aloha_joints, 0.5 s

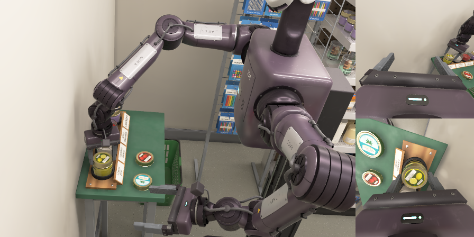R joints 94 -2 -127 61 -58 21 44, 557 -15 76, -1 0 -100, 92 40 -1, 68. L joints -8 115 -73 142 66 -6 -115, 382 325 252, 94 -22 -27, -22 -98 2, 110. Torso joints 859. Base. Camera 373 943 1003, -5 -80 -60, -99 -3 11
[-0.132, 2.016, -1.266, 2.481, 1.153, -0.100, -2.001, 1.00, 1.648, -0.027, -2.223, 1.067, -1.014, 0.372, 0.764, 0.62, 0.859, 0.000, 0.000, 0.000]

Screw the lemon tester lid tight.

[-0.132, 2.015, -1.265, 2.480, 1.151, -0.101, -2.000, 1.00, 1.638, -0.014, -2.197, 1.069, -1.027, 0.344, 0.835, 0.53, 0.858, 0.000, 0.000, 0.000]
